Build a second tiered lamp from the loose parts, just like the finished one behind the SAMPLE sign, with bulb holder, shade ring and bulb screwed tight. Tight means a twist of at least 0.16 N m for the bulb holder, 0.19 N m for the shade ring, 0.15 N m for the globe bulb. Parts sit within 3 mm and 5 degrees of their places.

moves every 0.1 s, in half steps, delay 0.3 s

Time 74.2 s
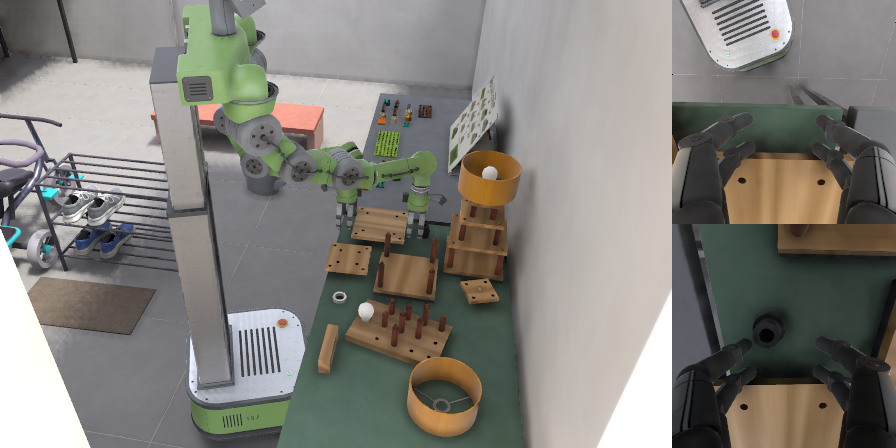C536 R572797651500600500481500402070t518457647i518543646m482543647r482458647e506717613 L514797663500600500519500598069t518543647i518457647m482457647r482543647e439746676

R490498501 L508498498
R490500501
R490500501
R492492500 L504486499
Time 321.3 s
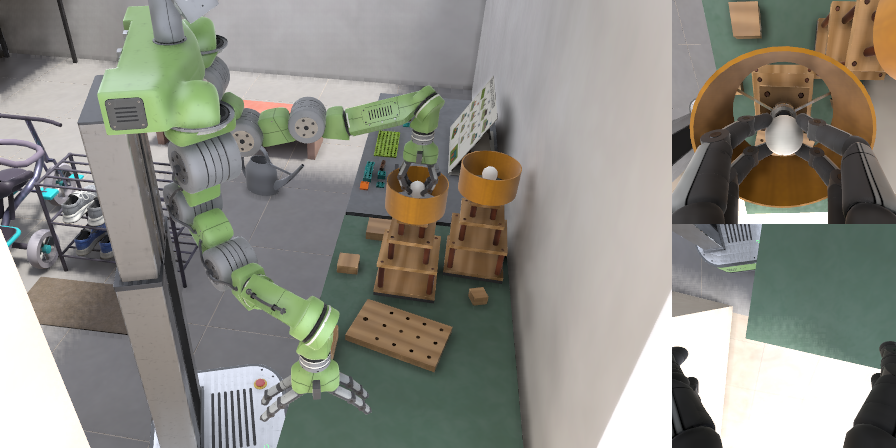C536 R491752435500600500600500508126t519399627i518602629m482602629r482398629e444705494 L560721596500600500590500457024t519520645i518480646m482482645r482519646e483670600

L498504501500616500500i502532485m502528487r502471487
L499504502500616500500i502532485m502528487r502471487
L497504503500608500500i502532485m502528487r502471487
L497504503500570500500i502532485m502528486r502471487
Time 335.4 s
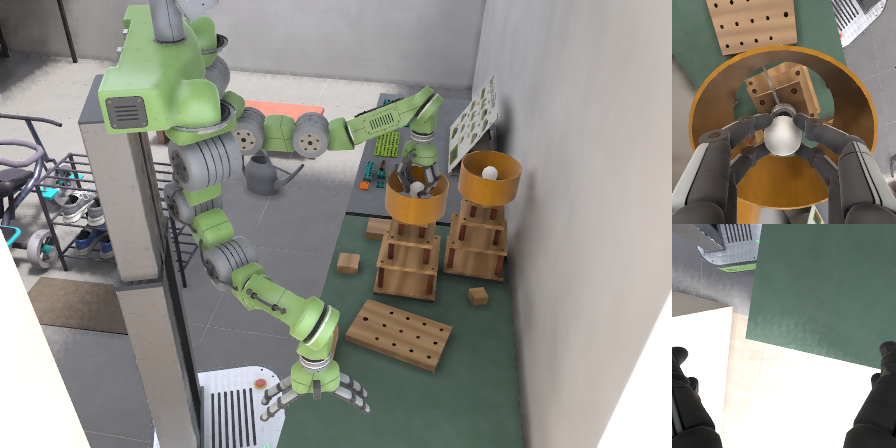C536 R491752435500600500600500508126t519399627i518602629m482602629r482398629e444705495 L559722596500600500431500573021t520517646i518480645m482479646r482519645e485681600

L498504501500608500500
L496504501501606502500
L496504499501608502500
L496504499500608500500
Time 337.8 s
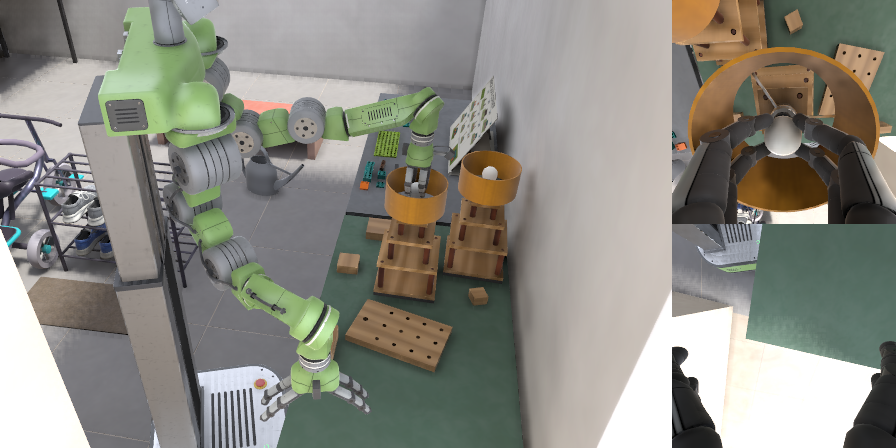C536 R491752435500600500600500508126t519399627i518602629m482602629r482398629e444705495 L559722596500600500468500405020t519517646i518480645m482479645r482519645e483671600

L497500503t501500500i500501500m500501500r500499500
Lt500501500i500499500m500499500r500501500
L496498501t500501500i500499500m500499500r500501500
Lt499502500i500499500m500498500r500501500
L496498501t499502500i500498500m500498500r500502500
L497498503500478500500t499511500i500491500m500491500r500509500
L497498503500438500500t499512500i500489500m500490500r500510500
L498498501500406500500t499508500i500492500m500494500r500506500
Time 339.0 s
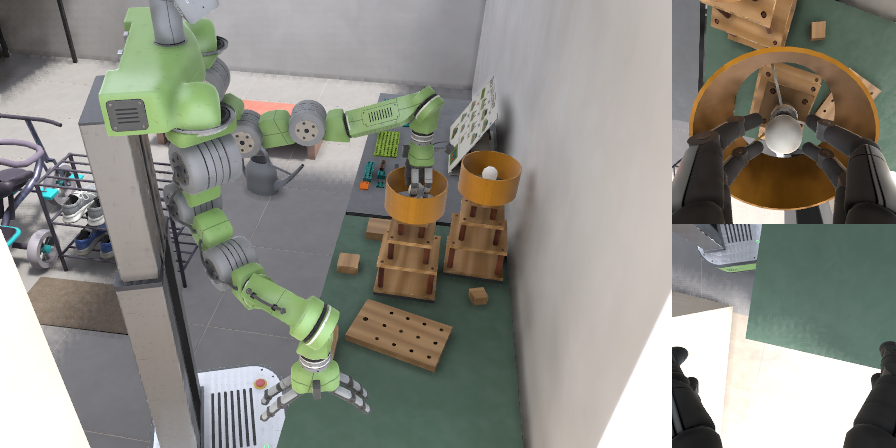C536 R491752435500600500600500508126t519399627i518602629m482602629r482398629e444705495 L559722596500600500534500406046t519531646i518468646m482469647r482530646e484674600

L496498501499394498500
L496500501500394500500
L496500501500394500500
L498498501500394500500
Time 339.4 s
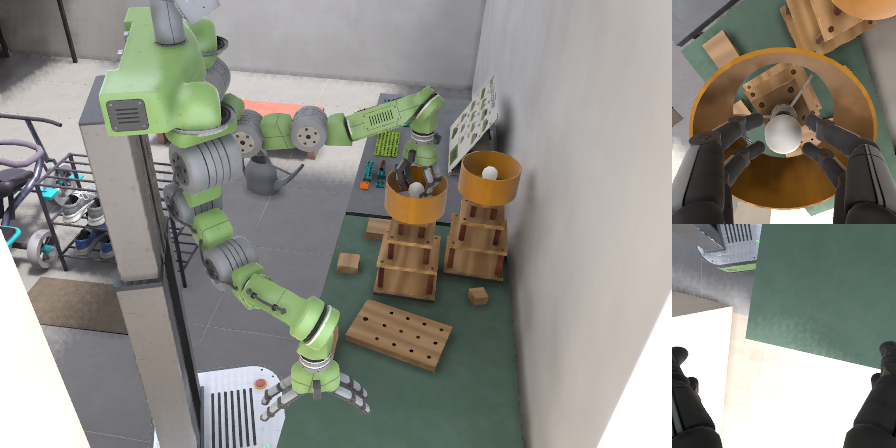C536 R491752435500600500600500508126t519399627i518602629m482602629r482398629e444705495 L559722596500600500585500447044t519530646i518470646m482470646r482530646e484679600

L498498501500394500500e504506501
L499498502500394500500
L497500503500394500500e504500501
L497500503500394500500e502498501
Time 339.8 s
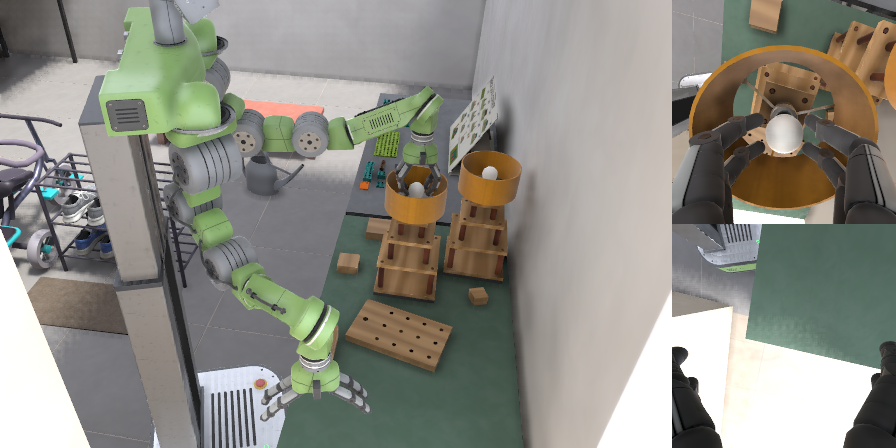C536 R491752435500600500600500508126t519399627i518602629m482602629r482398629e444705495 L559721596500600500598500521044t519530646i518470646m482470646r482530646e485681599

L496498501500394500500e502496499
L496500501500394500500e501500502
L496498501499394498500e502500501
L497498503499394498500e502500501
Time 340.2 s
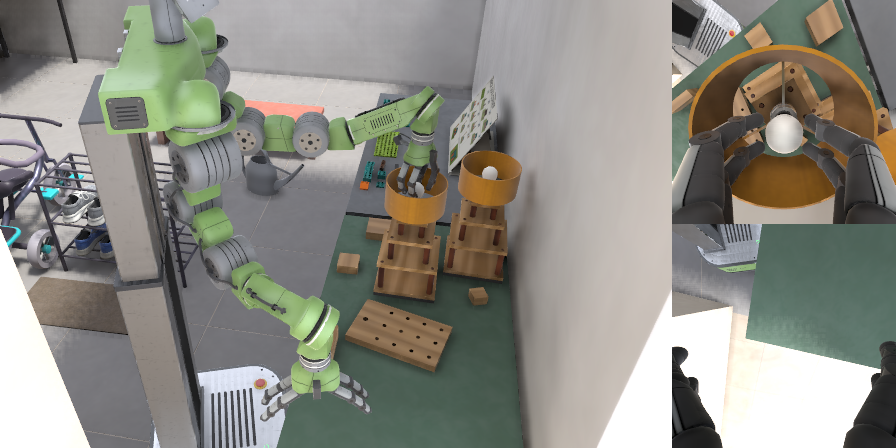C536 R491752435500600500600500508126t519399627i518602629m482602629r482398629e444704495 L559722596500600500556500583044t519530646i518470646m482470646r482530646e486682599

L497498503500394500500e502498501
L497498503498394501500e502498501
L498498501500394500500e502498501
L498498501500394500500e502500499
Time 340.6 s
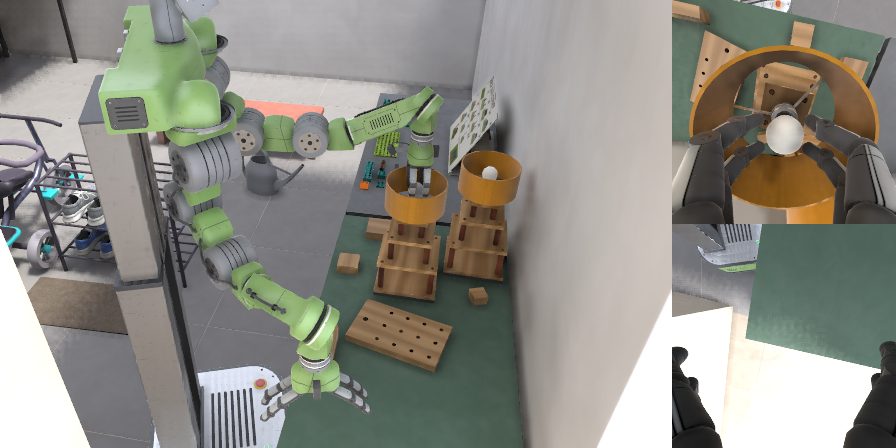C536 R491752435500600500600500508126t519399627i518602629m482602629r482398629e444704495 L559722596500600500475500597044t519530646i518470646m482470646r482530646e485682599

L498500501500394500500e502500499
L497498503499416498500
L497498503499456498500
hold
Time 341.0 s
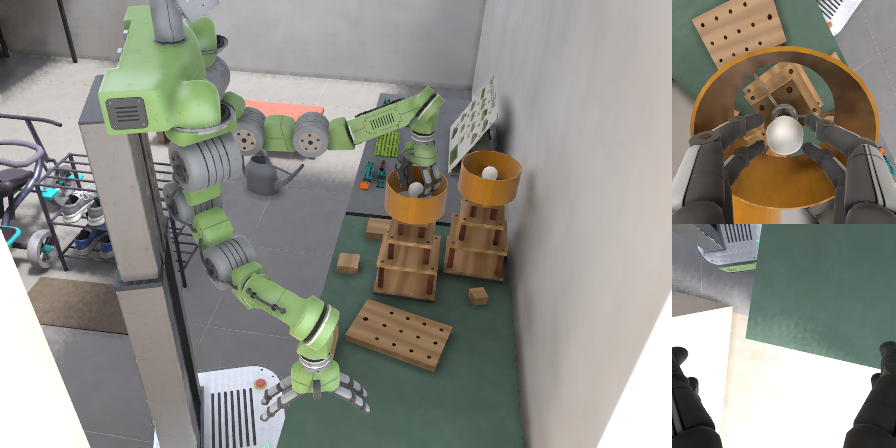C536 R491752435500600500600500508126t519399627i518602629m482602629r482398629e444704495 L559722596500600500420500560044t519530646i518470646m482470646r482530646e486682599

hold
hold
L496500501t500495500i500504500m500505500r500496500
hold
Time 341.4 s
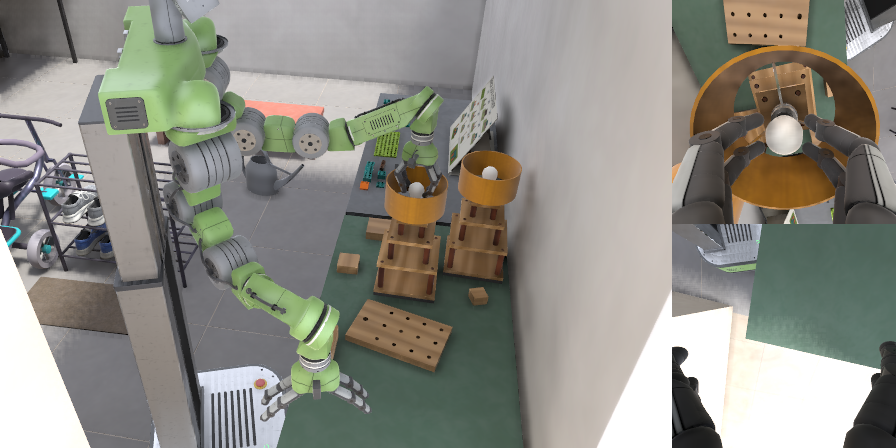C536 R491752435500600500600500508126t519399627i518602629m482602629r482398629e444704495 L559722596500600500410500544044t519530646i518470646m482470646r482530646e486682600

Lt500495500i500504500m500505500r500496500
Lt500495500i500504500m500505500r500496500
Lt500496500i500504500m500505500r500496500
Lt500495500m500504500r500496500
Lt500498500i500504500m500499500r500496500
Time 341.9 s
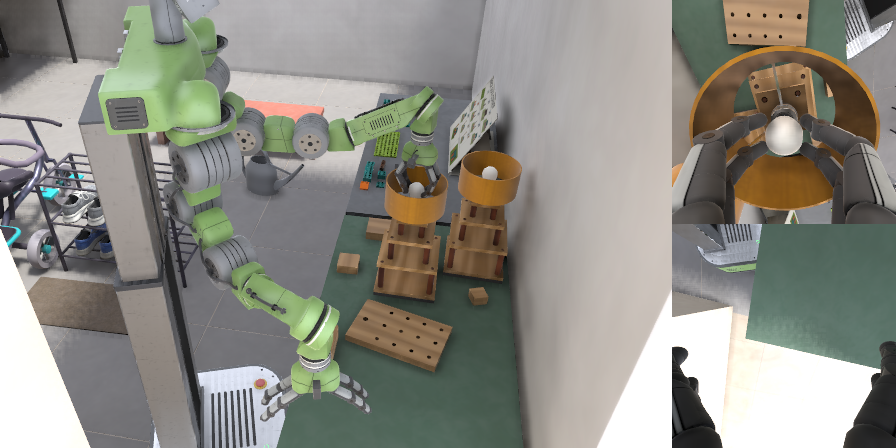C536 R491752435500600500600500508126t519399627i518602629m482602629r482398629e444704495 L559722596500600500410500544033t519524646i518474646m482476646r482526646e485683600

Lt500501500i500504501r500496501
Lr500501501
L498500501500508500500t500495499i500505499m500507499r500495499
L498504501500546500500t500484495i500519492m500521493r500480492
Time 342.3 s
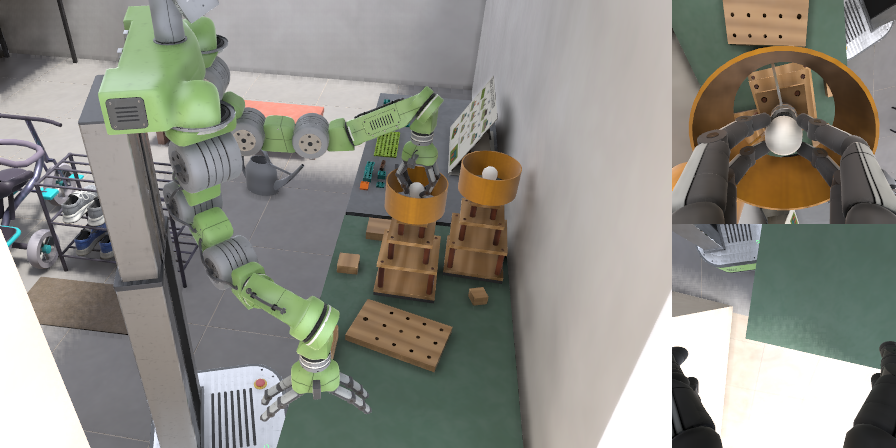C536 R491752435500600500600500508126t519399627i518602629m482602629r482398629e444704495 L559722596500600500410500544027t519521647i518478646m482476647r482522647e485683600

L499506502500586500500t500476489i500531484m500533485r500467484
L497506503500610500500t500475488i500534482m500535482r500464481
L497506503500616500500t499477489
L497504503500616500500r500464482
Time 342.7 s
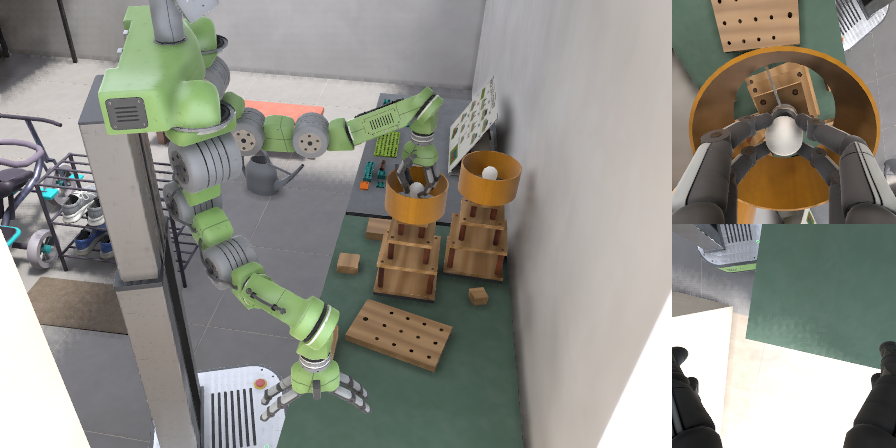C536 R491752435500600500600500508126t519399627i518602629m482602629r482398629e444704495 L559722596500600500428500569020t519518646i518481645m482479646r482521646e485681600

L499504502501616502500t498479490i500531484
L499504502501616502500
L498504501500616500500
L498506501500616500500
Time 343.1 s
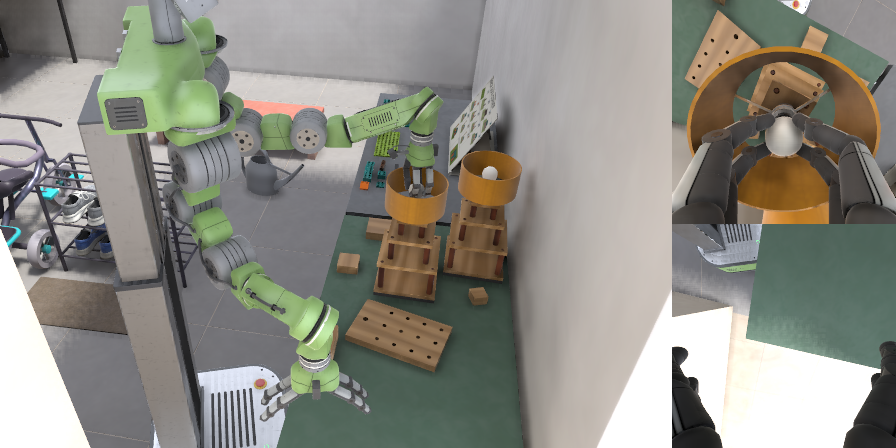C536 R491752435500600500600500508126t519399627i518602629m482602629r482398629e444704495 L559722596500600500501500600018t520516645i518482645m482480645r482521646e484678600

L496506501500616500500
L496508501500616500500
L496510501500614500500
L498512501500614500500e496496501
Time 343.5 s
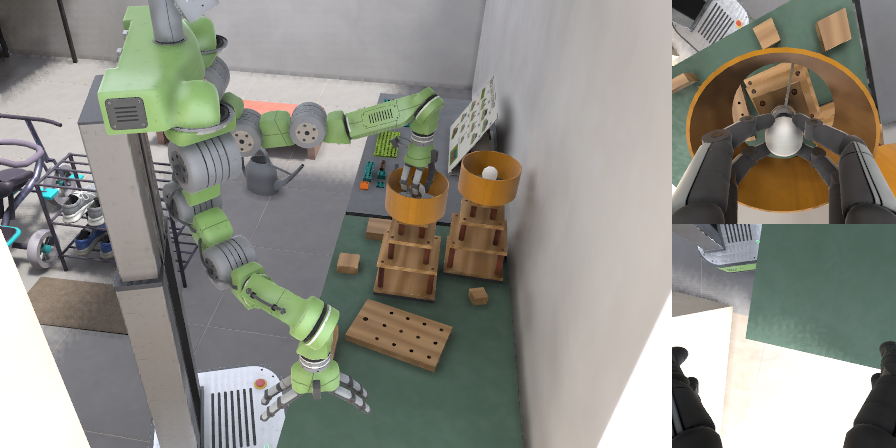C536 R491752435500600500600500508126t519399627i518602629m482602629r482398629e444704495 L559722596500600500574500567018t520516645i518482645m482480645r482521646e484674600

L498514501500616500500e498506501
L496516501501616502500e498508501
L496516501501616502500e498510501
L496516501501616502500i501531485m501534483r501465483e498514501
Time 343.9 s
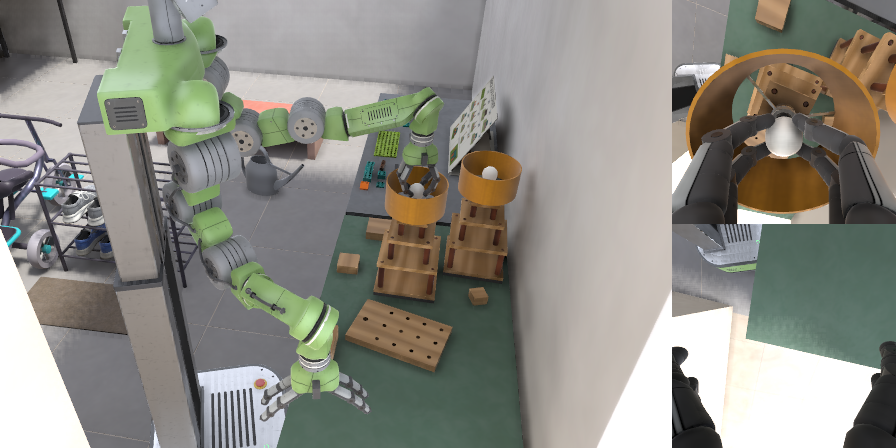C536 R491752435500600500600500508126t519399627i518602629m482602629r482398629e444704495 L559723596501600500600499491018t520516645i518482645m482480645r482521646e483672600

L496516501500612500500e496510499
L496516501500594500500e496512499
L496516501501574502500e498510501
L496516501501562502500e498506501
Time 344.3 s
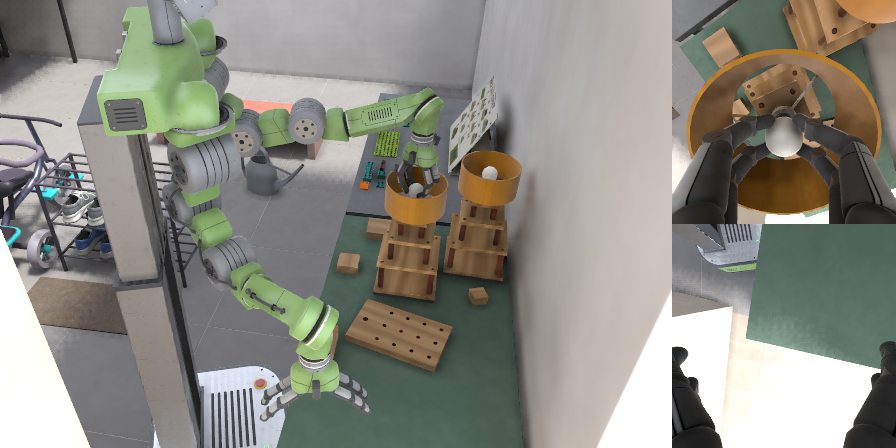C536 R491752435500600500600500508126t519399627i518602629m482602629r482398629e444705495 L559723596500600500562500422018t520516645i518482645m482480645r482521646e483672600

L496516501501556502500e496506501
L496516501500536500500i501531485m501534483r501464482e496510501
Le496512501
hold
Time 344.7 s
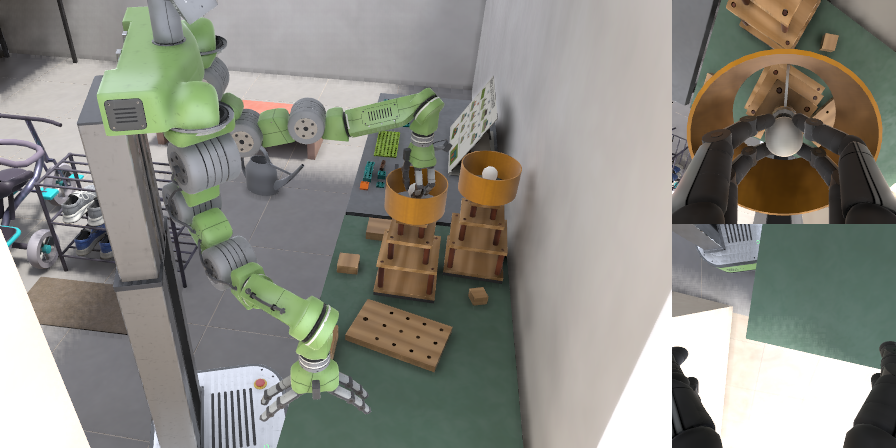C536 R491752435500600500600500508126t519399627i518602629m482602629r482398629e444704494 L560723596501600500520500402017t520516645i518482645m482480645r482521646e483672600

Li501531485m501534483r501465482
L495516504501500502500t499484493i501524489m501526488r501473488
L495512504501486502500t499495498i500509497m500510497r500490497
L496506501499474502500t500501500i500499500m500500501r500500501
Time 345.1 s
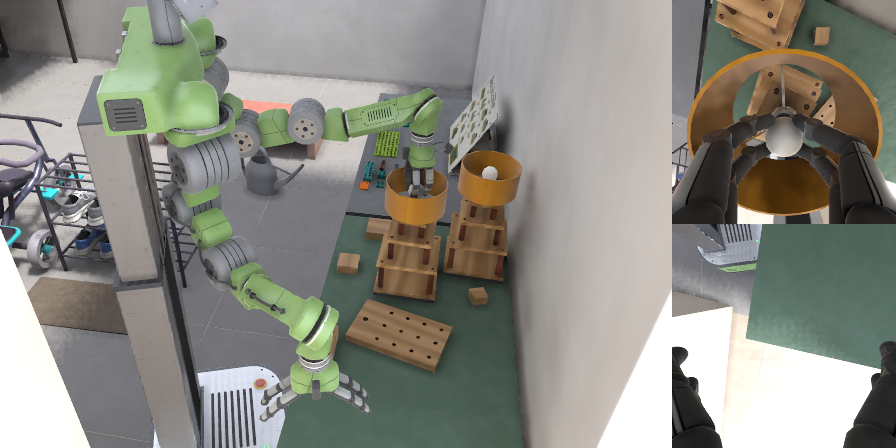C536 R491752435500600500600500508126t519399627i518602629m482602629r482398629e444705494 L560723596501600500514500401017t520516645i518482645m482480645r482521646e483672600

L496504501499480502500t500501500i500499500m500499500r500501500
L496502501500492500500t500501500i500499500m500499500r500501500
Lt500502500i500499500m500499500r500502500
Lt499507500i500495500m500495500r500505500
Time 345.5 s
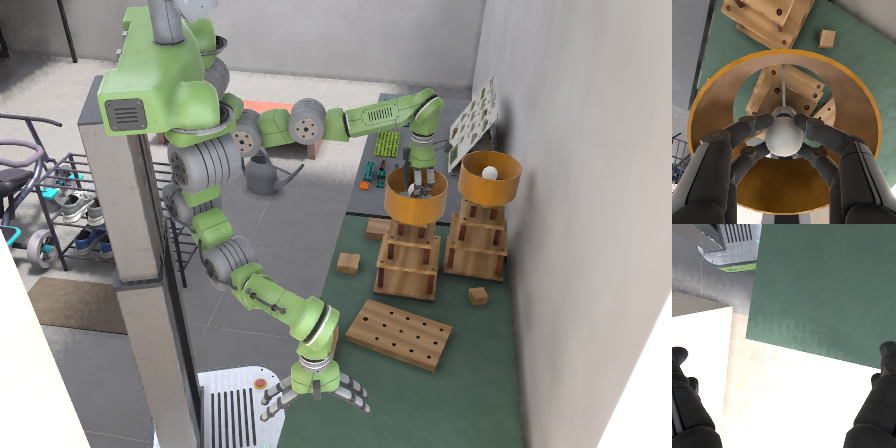C536 R491752435500600500600500508126t519399627i518602629m482602629r482398629e444705494 L560723596500600500526500403022t520518645i518480645m482478646r482522646e483672600

L496500501t499515501i500487501m500488500r500512500
L496498501t499515501i500486501m500487500
L497486503t499508501i500490501m500494500r500505500
L497476503t499501500i500497500m500500501
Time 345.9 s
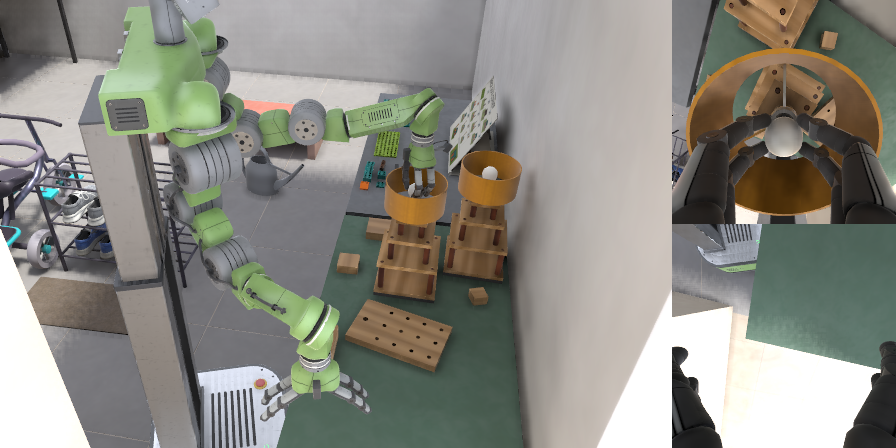C536 R491752435500600500600500508126t519399627i518602629m482602629r482398629e444704495 L559723596500600500526500404035t519526646i518475646m482472646r482528646e483673600

L497464503i500501500
L497458503500498500500t500499500
L493454506500496500500e503478503
L488458516500490500500e498482507
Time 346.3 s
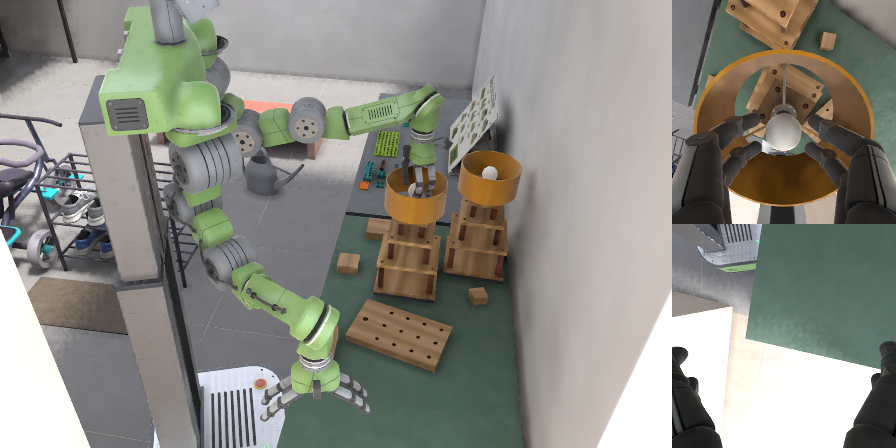C536 R491752435500600500600500508126t519399627i518602629m482602629r482398629e444704495 L559719596500600500526500404051t518533646i518466646m482466647r482533646e483670600

L474462534500474500500e488490516
L462468556498458501500
L446478582498440501500
L435486601501428502500
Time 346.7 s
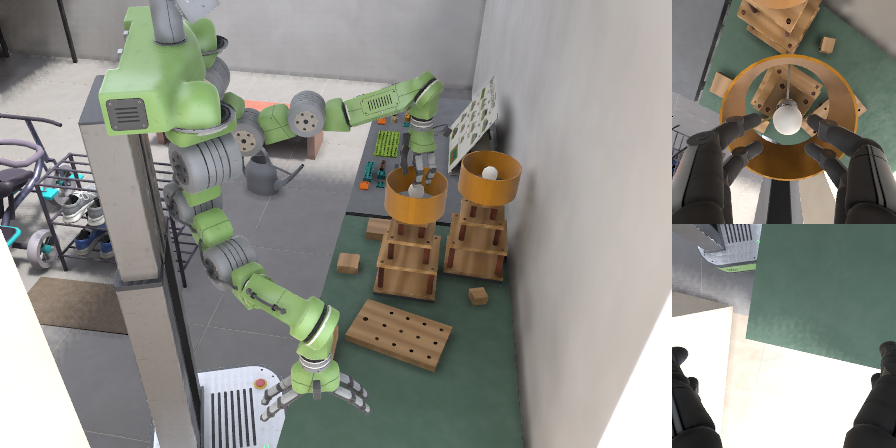C536 R491752435500600500600500508126t519399627i518602629m482602629r482398629e444704495 L557710599501600500535500406050t518533646i518467646m482467647r482533646e482666601

L433498615501420502500
L437512622501416502500
L444528624501414502500
L449538622501416502500e474528547
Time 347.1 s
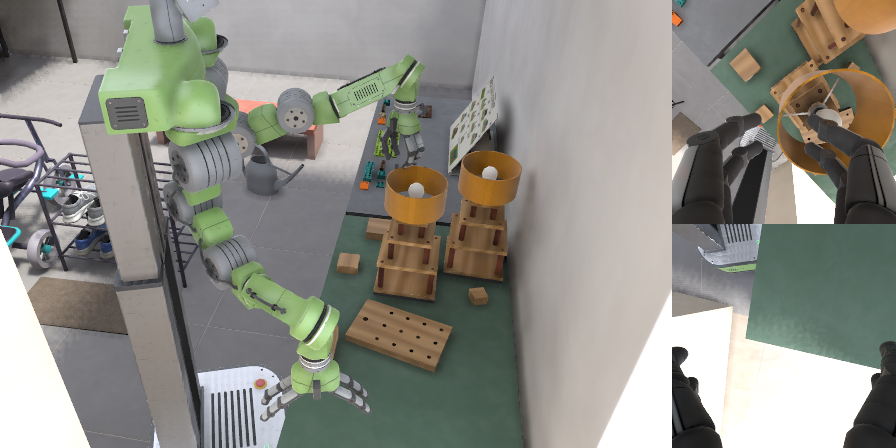C536 R491752435500600500600500508126t519399627i518602629m482602629r482398629e444704495 L545707618501600500574499433050t518533646i518467646m482467647r482533646e472669609

L454544617501418502500e475522544
L458546609501424502500e480516541
L465544591501434502500e487518535
L472536570500448500500
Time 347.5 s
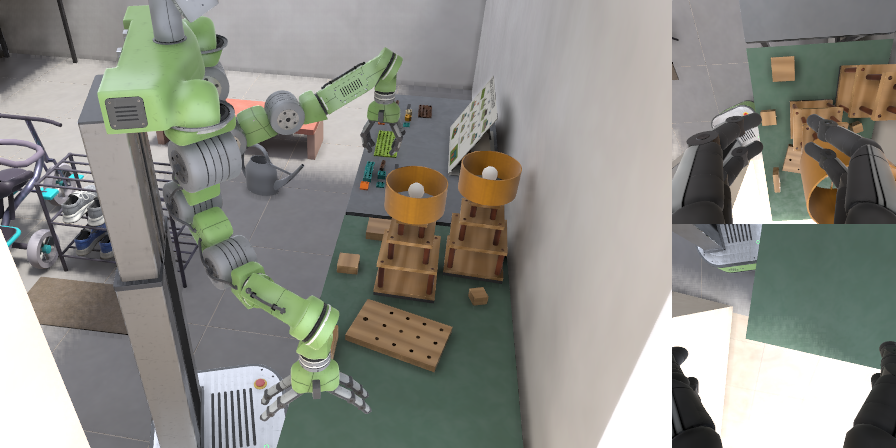C536 R491752435500600500600500508126t519399627i518602629m482602629r482398629e444704495 L535714643501600500599499487050t518533646i518467646m482467647r482533646e465675619

L482526547502466499500
L489518528502478499500
L494508510
hold
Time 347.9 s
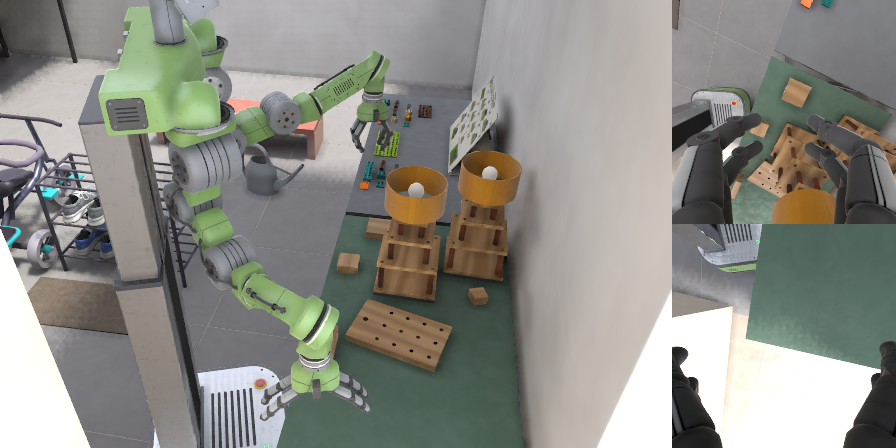C536 R491752435500600500600500508126t519399627i518602629m482602629r482398629e444705495 L530722659500600499597500526050t518533646i518467646m482467647r482533646e463679625

L498498499500500500500
hold
hold
hold
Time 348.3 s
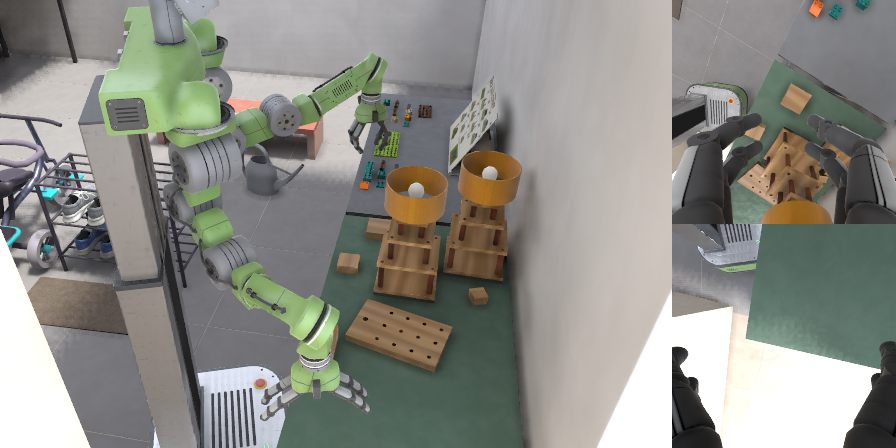C536 R491752435500600500600500508126t519399627i518602629m482602629r482398629e444705495 L529723660500600500595500530050t518533646i518467646m482467647r482533646e463680626

hold
hold
hold
hold
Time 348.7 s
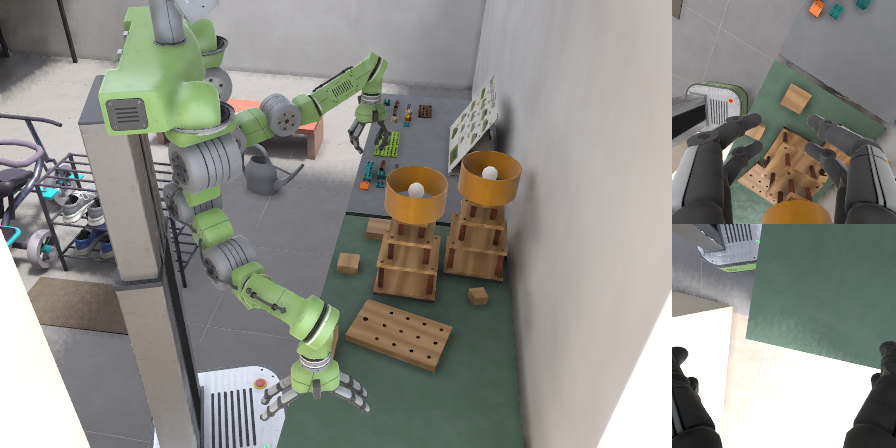C536 R491752435500600500600500508126t519399627i518602629m482602629r482398629e444705495 L529723660500600500595500530050t518533646i518467646m482467647r482533646e463680626

hold
hold
hold
hold
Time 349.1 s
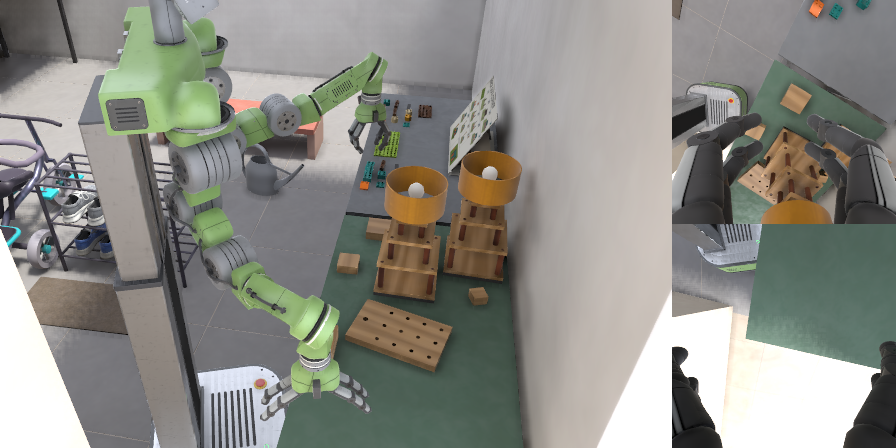C536 R491752435500600500600500508126t519399627i518602629m482602629r482398629e444705495 L529723660500600500595500530050t518533646i518467646m482467647r482533646e463680626

done
